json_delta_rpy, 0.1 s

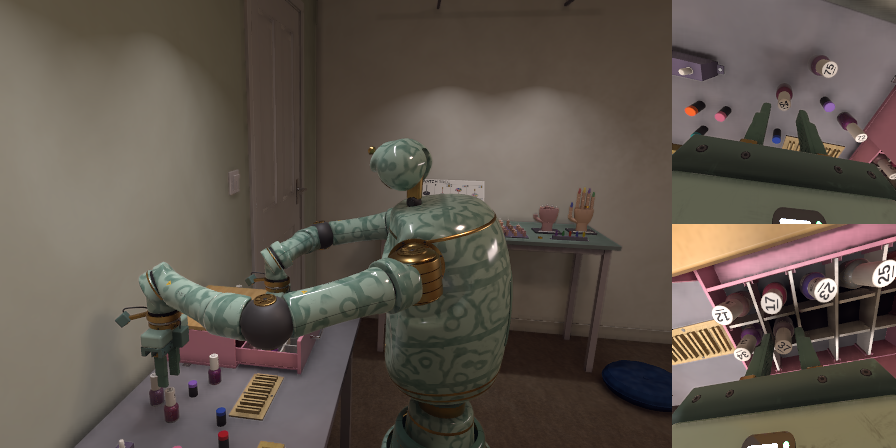R 457 10 79, 0 0 -100, 1 -100 0, 31. L 602 323 110, 0 1 -100, 1 -100 -1, 37. Base. Camera 97 1113 661, 17 -96 -23, -98 -18 1

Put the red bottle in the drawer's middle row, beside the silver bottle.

{"right": {"position": {"x": -0.2, "y": 0.1, "z": 4.5}}}
